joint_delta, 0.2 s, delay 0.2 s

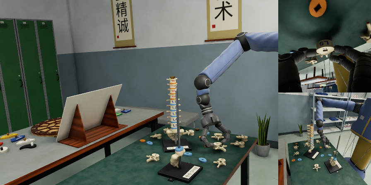R joints 96 38 -123 114 -56 20 -65, 547 -138 42, -41 23 -88, -65 -76 10, 40, tips 0 -33 159, 15 34 161, -15 24 158. Torso joints 645. Base. Camera 55 1116 596, 62 -77 -18, -79 -61 -7

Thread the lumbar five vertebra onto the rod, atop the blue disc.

R542539542555489499663485t500504498i500493498m500500500 T499 B500500500
